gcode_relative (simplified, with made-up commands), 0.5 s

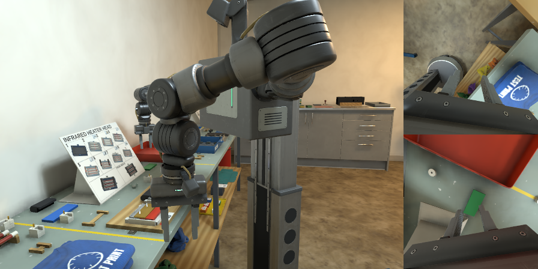R 243 -632 117, 0 1 -100, -100 6 0, 38. L 443 356 147, 0 0 -100, 94 -34 0, 48. Base. Camera 641 867 461, -44 -88 -18, -89 45 -2

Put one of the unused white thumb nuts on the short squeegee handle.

T1 G91 G1 X77.0 Y-92.1 Z-3.8 A-0.1 B0.0 C1.4 S37.7
